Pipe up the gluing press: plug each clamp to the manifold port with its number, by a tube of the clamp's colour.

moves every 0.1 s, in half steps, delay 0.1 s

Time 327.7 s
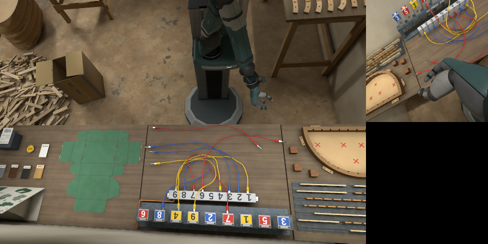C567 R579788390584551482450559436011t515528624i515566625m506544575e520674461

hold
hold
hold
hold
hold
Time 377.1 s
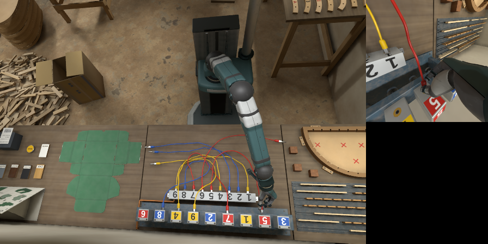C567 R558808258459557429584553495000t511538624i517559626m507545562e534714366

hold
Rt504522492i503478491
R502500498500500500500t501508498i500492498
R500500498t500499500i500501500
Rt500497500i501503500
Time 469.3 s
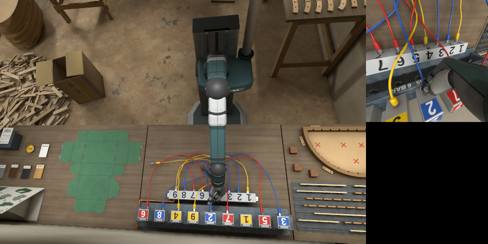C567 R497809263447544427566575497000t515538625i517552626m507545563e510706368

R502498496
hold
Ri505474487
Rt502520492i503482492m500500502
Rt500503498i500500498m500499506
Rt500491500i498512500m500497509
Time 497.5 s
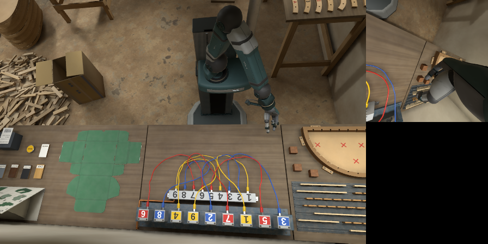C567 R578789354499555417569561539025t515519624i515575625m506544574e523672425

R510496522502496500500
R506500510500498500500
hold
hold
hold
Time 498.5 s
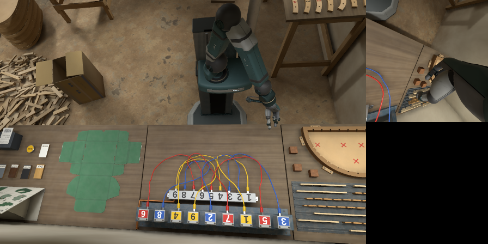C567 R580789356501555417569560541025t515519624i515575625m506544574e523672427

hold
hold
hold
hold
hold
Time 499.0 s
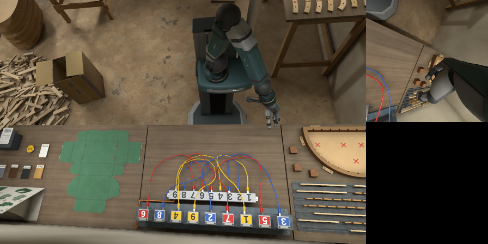C567 R580789356501555417569560541025t515519624i515575625m506544574e523672427

done
